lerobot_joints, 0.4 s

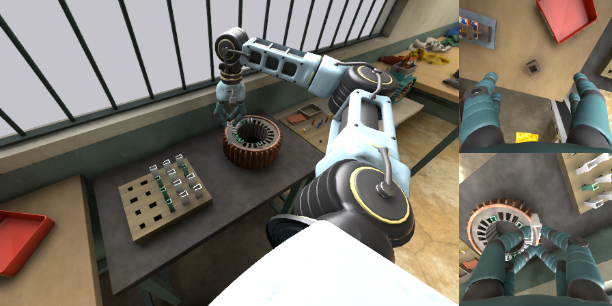R joints 104 82 -96 97 -86 96 151, 441 -447 214, 2 2 -100, 71 71 3, 10, tips 19 -12 130, 19 14 131, -19 5 131, -19 -6 131. L joints 119 52 -108 86 -73 97 -57, 510 294 287, 0 0 -100, 0 -100 0, 112, tips 19 66 131, 19 -66 131, -19 -66 131, -19 66 131. Torso joints 650. Base. Head -49 46. Camera 106 -62 591, 45 -52 -72, -75 -66 0
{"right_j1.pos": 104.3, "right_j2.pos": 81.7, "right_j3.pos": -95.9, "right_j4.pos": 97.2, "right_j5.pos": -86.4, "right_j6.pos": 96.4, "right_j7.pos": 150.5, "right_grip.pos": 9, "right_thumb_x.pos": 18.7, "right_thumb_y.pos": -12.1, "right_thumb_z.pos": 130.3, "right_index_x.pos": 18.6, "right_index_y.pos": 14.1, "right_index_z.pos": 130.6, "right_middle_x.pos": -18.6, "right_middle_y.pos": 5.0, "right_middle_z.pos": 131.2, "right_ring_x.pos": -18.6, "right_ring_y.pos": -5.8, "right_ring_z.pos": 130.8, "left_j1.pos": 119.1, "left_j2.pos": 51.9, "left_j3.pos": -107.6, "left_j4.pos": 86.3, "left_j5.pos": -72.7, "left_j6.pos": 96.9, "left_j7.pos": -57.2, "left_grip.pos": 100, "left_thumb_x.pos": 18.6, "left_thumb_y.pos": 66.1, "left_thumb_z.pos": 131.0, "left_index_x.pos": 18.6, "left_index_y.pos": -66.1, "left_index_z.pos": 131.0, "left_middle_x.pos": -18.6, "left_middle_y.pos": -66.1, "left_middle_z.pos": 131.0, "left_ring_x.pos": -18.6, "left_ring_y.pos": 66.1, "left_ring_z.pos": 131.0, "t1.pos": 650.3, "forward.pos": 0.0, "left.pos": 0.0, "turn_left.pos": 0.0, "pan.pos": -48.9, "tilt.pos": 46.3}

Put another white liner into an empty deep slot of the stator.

{"right_j1.pos": 103.1, "right_j2.pos": 90.0, "right_j3.pos": -95.0, "right_j4.pos": 96.7, "right_j5.pos": -88.9, "right_j6.pos": 97.1, "right_j7.pos": 166.0, "right_grip.pos": 0, "right_thumb_x.pos": 18.7, "right_thumb_y.pos": -4.4, "right_thumb_z.pos": 127.2, "right_index_x.pos": 18.6, "right_index_y.pos": 0.3, "right_index_z.pos": 125.2, "right_middle_x.pos": -18.6, "right_middle_y.pos": -10.0, "right_middle_z.pos": 123.5, "right_ring_x.pos": -18.6, "right_ring_y.pos": 8.2, "right_ring_z.pos": 123.3, "left_j1.pos": 119.1, "left_j2.pos": 51.8, "left_j3.pos": -107.6, "left_j4.pos": 86.2, "left_j5.pos": -72.8, "left_j6.pos": 96.8, "left_j7.pos": -57.3, "left_grip.pos": 100, "left_thumb_x.pos": 18.6, "left_thumb_y.pos": 66.1, "left_thumb_z.pos": 131.0, "left_index_x.pos": 18.6, "left_index_y.pos": -66.1, "left_index_z.pos": 131.0, "left_middle_x.pos": -18.6, "left_middle_y.pos": -66.1, "left_middle_z.pos": 131.0, "left_ring_x.pos": -18.6, "left_ring_y.pos": 66.1, "left_ring_z.pos": 131.0, "t1.pos": 650.3, "forward.pos": 0.1, "left.pos": 0.0, "turn_left.pos": 0.0, "pan.pos": -48.7, "tilt.pos": 46.3}
